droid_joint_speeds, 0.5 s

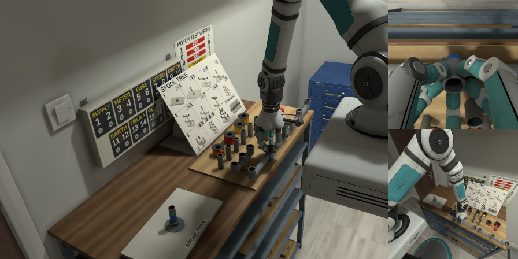R joints 34 43 121 0 16 -70, 407 -232 67, 0 0 -100, 82 58 0, 24, tips 0 -19 148, 19 -6 148, 12 17 148, -12 17 147, -18 -6 147. Torso joints 861. Base. Camera 12 757 767, 51 -70 -50, -84 -54 -10

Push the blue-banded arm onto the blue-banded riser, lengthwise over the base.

[0.00, 0.00, 0.00, 0.00, 0.00, 0.00, 0.96, 0.000, 0.029, -0.015, -0.037, 0.010, -0.024, -0.026, -0.036, -0.025, 0.022, -0.030, -0.023, 0.031, 0.009, -0.023, 0.000, 0.000, 0.000, 0.000]
